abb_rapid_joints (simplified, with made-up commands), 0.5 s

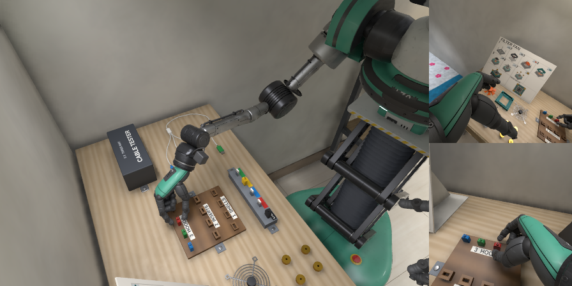R joints 42 15 -8 70 32 -58 26, 690 -209 32, 15 51 -85, 96 -28 0, 11, tips 15 29 124, 16 65 125, 6 44 74, -10 40 66, -22 39 59. L joints 21 33 6 143 36 -90 85, 471 193 283, 45 -66 -60, -81 -59 4, 96, tips 15 12 123, 21 -106 124, 4 -106 125, -13 -107 122, -28 -104 102. Torso joints 241. Base. Camera 847 171 737, -42 -55 -73, -78 63 -2
T_ROB_R: MoveAbsJ [41.9,15.3,-7.9,69.9,32.2,-57.9,26.2], v10, fine, tool0;
T_ROB_R: g_MoveTo 10.6;
T_ROB_R: Set_thumb [15.4,29.0,124.4];
T_ROB_R: Set_index [15.6,65.5,125.3];
T_ROB_R: Set_middle [6.2,43.8,74.3];
T_ROB_R: Set_ring [-10.0,39.9,66.0];
T_ROB_R: Set_little [-21.6,39.4,59.3];
T_ROB_L: MoveAbsJ [20.7,33.1,6.0,143.4,36.5,-89.8,85.0], v10, fine, tool0;
T_ROB_L: g_MoveTo 96.0;
T_ROB_L: Set_thumb [15.0,12.0,123.1];
T_ROB_L: Set_index [21.1,-105.6,124.2];
T_ROB_L: Set_middle [4.0,-106.2,125.3];
T_ROB_L: Set_ring [-12.6,-106.9,121.5];
T_ROB_L: Set_little [-28.1,-104.4,102.2];
Set_torso [241.4];
Set_base [0.0,0.0,0.0];

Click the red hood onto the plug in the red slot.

T_ROB_R: MoveAbsJ [41.7,15.2,-7.9,69.9,32.1,-57.7,26.2], v10, fine, tool0;
T_ROB_R: g_MoveTo 0.0;
T_ROB_R: Set_thumb [14.5,37.1,124.4];
T_ROB_R: Set_index [15.7,57.2,125.4];
T_ROB_R: Set_middle [6.1,43.9,74.5];
T_ROB_R: Set_ring [-10.0,39.8,66.0];
T_ROB_R: Set_little [-21.3,39.4,59.1];
Set_base [0.1,-0.1,0.0];
